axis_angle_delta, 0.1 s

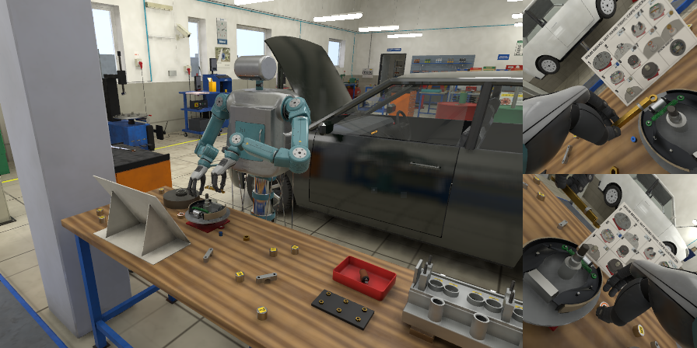R 402 -97 119, 14 3 -99, 98 12 14, 30, tips 14 25 124, 24 69 125, 6 69 126. L 443 104 204, 1 -3 -100, -100 -3 0, 5, tips 15 -36 124, 23 -55 126, 5 -56 125. Base. Camera 1394 1086 715, -75 -59 -31, -62 78 1

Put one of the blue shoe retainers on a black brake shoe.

right position: -2.7 -3.1 -2.6; rotation: -0.16 0.79 0.60 5.0; gripper: 3.0; thumb: 0.0 0.0 0.0; index: 0.0 -0.1 0.0; middle: 0.0 0.0 0.0
left position: -3.1 -4.4 -0.7; rotation: -0.24 0.96 0.17 0.3; gripper: 0.0; thumb: 0.2 -1.9 -0.7; index: -0.2 1.1 -0.4; middle: 0.0 0.9 -0.4
base: 0.0 0.0 0.0
